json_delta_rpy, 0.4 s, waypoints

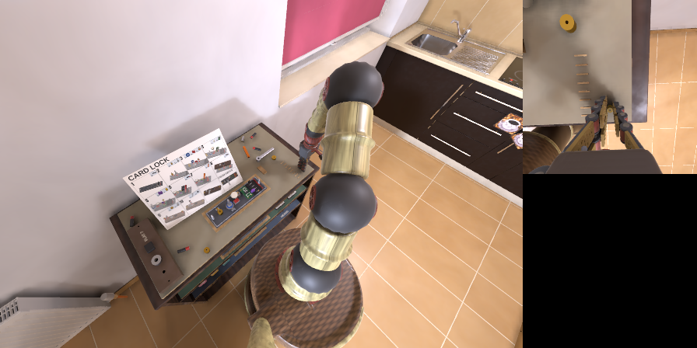R 449 -335 38, 0 1 -100, 21 -98 -1, 11. Base. Camera 38 153 901, 47 -26 -84, -49 -87 0

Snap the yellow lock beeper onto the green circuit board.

{"arm": {"position": {"x": 11.1, "y": 146.4, "z": 49.3}, "rotation": {"roll": -0.2, "pitch": 0.1, "yaw": -19.3}, "grip": 0.00}, "base": {"forward": -0.1, "left": 0.1, "turn_left": 0.0}}
